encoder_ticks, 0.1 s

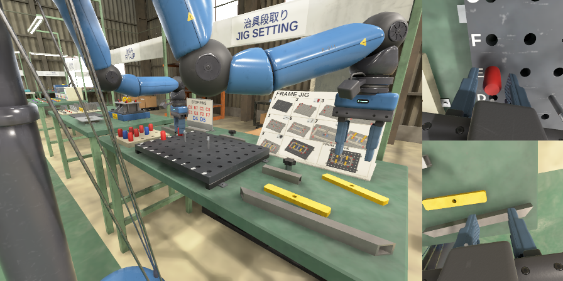R joints 42 12 95 0 -107 -42, 397 -500 162, 0 0 -100, 0 -100 0, 42. L joints 2 9 83 0 -91 -14, 489 233 69, 0 0 -100, -20 -98 0, 40. Torso joints 831. Base. Camera -103 -557 306, 69 66 -29, 69 -72 0
2525,2184,3130,2047,830,1571,42,2075,2145,2991,2046,1008,1890,40,831,0,0,2048

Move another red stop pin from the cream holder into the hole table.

2525,2184,3130,2047,830,1571,43,2080,2137,3050,2046,956,1884,40,831,0,0,2048
